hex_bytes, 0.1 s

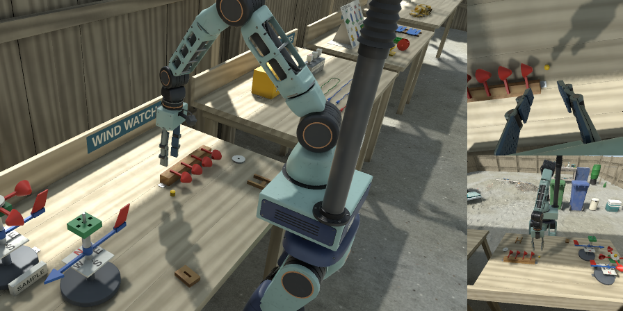R -141 775 1251, -4 100 2, -39 0 -92, 55. Base. Camera 919, 5 52 85, 100 -9 0

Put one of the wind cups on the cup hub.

7F474B8A38027FD859991800800800
